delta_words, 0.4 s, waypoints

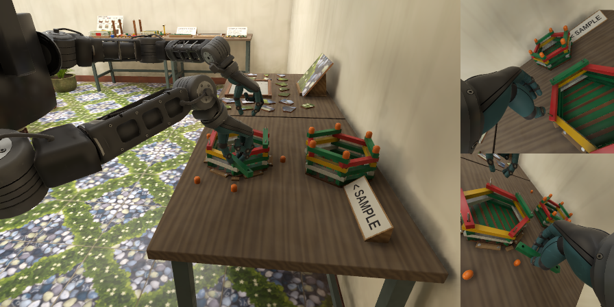R 9 368 648, 1 100 0, 88 -1 48, 11, tips 15 35 124, 24 60 125, 6 61 125, -10 41 57. L 57 342 931, 1 100 -1, -100 1 8, 27, tips 16 -26 124, 24 -68 126, 6 -68 125, -10 -40 66. Base. Camera 1280, 0 48 88, 100 1 0

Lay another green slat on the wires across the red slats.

R left 32 up 27 away 88 ccw 17 close 11t502516495i499492497m500493497r500500499 L left 39 down 29 away 90 tipnear 1 cw 2 close 1t500501500i500499499m500500500r500500500 B500501500
